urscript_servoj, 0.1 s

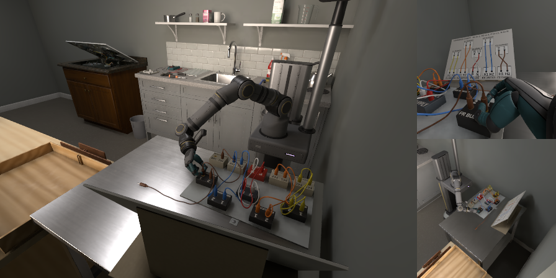R joints 33 57 -6 72 83 73 -67, 578 -142 137, 10 81 -58, 99 0 17, 1, tips 20 29 90, 16 48 91, 5 38 53. Torso joints 550. Base. Camera 1104 146 621, -78 -40 -49, -47 89 1
servoj([0.5797, 0.9989, -0.1091, 1.2538, 1.4480, 1.2775, -1.1647])
rq_move(252)
set_thumb([0.020, 0.029, 0.090])
set_index([0.016, 0.048, 0.091])
set_middle([0.005, 0.038, 0.053])
set_torso([0.550])
set_base([0.000, 0.000, 0.0000])

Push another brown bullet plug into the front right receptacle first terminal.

servoj([0.5903, 1.0099, -0.0960, 1.2723, 1.4684, 1.2715, -1.2235])
rq_move(255)
set_thumb([0.018, 0.046, 0.079])
set_index([0.019, 0.031, 0.080])
